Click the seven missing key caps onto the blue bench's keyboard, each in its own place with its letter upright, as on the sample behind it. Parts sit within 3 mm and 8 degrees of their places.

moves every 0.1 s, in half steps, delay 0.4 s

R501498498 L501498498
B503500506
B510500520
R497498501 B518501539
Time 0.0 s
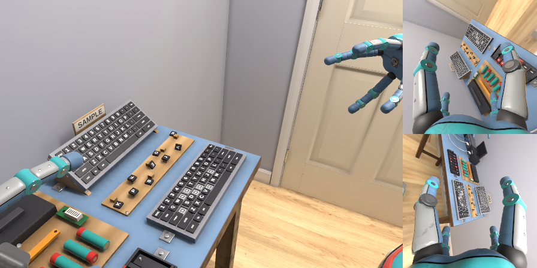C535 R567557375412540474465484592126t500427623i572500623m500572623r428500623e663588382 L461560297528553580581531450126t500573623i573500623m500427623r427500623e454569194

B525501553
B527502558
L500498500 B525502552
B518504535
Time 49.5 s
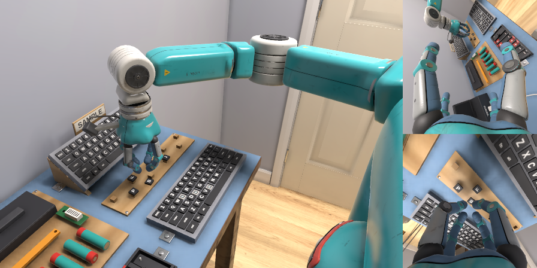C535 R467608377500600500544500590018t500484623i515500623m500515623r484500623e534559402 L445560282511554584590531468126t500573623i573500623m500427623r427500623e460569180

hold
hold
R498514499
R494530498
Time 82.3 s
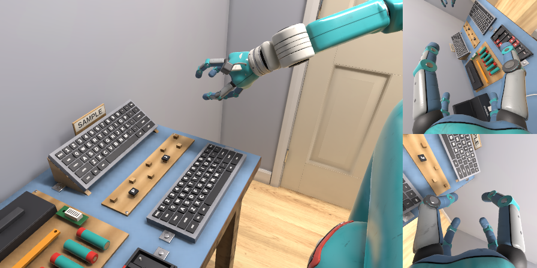C535 R506583421426557535518466592060t500463623i537500623m500537623r463500623e614534417 L446560282511554584590531468126t500573623i573500623m500427623r427500623e460569180

done
